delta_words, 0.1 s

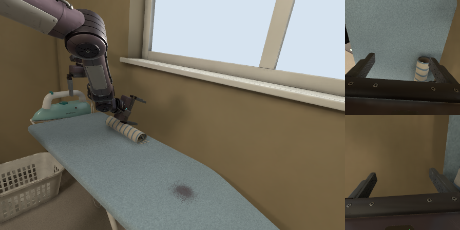R -130 322 907, 61 38 69, -26 92 -28, 108. L -385 241 880, 0 100 0, 66 0 75, 110. Base. Camera 1289, 4 33 94, 99 -12 0

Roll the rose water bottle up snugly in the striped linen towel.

R right 18 down 13 away 19 tipright 1 open 2 L right 0 B500500500
